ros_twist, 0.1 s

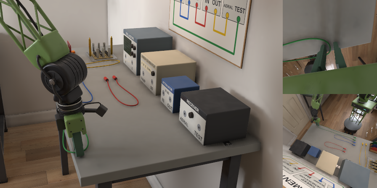R 926 -255 800, 10 3 -99, 33 -95 0, 22. Base. Camera 1085 -1071 1344, 1 92 -40, 100 -1 2

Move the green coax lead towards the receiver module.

twist: {linear: {x: -0.001, y: 0.001, z: -0.009}, angular: {x: 0.00, y: 0.00, z: 0.00}}
gripper: {position: 0.022}
cmd_vel: {linear: {x: 0.000, y: 0.000}, angular: {z: 0.00}}
